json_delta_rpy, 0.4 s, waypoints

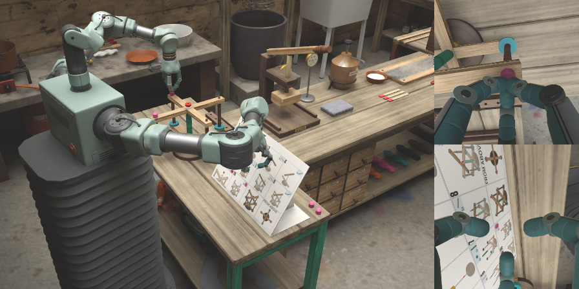R 438 -388 991, -1 0 -100, -68 73 0, 42, tips 0 -29 133, 25 14 133, -25 15 133. L 561 264 1018, 0 -1 -100, -24 97 -1, 0, tips 0 8 147, 7 -3 147, -7 -3 147. Base. Camera -490 -1278 1959, 54 63 -56, 76 -65 -1

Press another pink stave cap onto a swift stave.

{"right": {"position": {"x": 0.7, "y": 0.1, "z": -0.3}, "rotation": {"roll": -0.1, "pitch": 0.0, "yaw": 0.0}, "thumb": {"thumb_x": 0.0, "thumb_y": -0.2, "thumb_z": 0.0}, "index": {"index_x": 0.1, "index_y": 0.1, "index_z": -0.1}, "middle": {"middle_x": 0.0, "middle_y": 0.3, "middle_z": -0.1}}, "left": {"position": {"x": -0.7, "y": 2.8, "z": 5.0}, "rotation": {"roll": 0.7, "pitch": 0.1, "yaw": 0.0}, "thumb": {"thumb_x": 0.0, "thumb_y": -6.9, "thumb_z": -3.4}, "index": {"index_x": -8.9, "index_y": 4.4, "index_z": -4.6}, "middle": {"middle_x": 8.2, "middle_y": 4.3, "middle_z": -4.5}}}
